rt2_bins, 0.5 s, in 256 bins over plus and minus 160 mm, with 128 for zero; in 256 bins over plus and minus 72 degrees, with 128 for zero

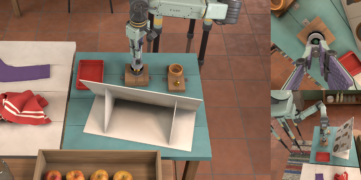R 577 -318 164, 0 0 -100, 68 -74 0, 13. Camera 1653 -476 1225, -63 9 -77, 12 99 1

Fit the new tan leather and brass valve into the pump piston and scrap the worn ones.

0 92 136 146 128 128 128 255
